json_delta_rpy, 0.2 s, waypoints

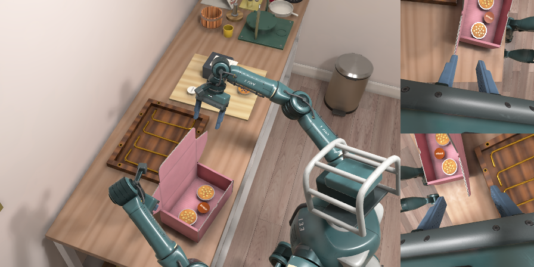R 579 -129 267, -1 41 -91, 100 0 -1, 81. L 550 261 270, 0 -41 -91, -100 -2 1, 35. Base. Camera 57 747 1436, 34 -54 -77, -85 -53 0

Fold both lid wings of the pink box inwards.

{"right": {"position": {"x": -0.7, "y": -2.8, "z": -11.0}, "rotation": {"roll": 0.0, "pitch": 0.0, "yaw": -0.5}, "grip": 0.37}, "left": {"position": {"x": 8.6, "y": -0.5, "z": -6.0}, "grip": 0.20}, "base": {"forward": 0.0, "left": 0.2, "turn_left": 0.0}}
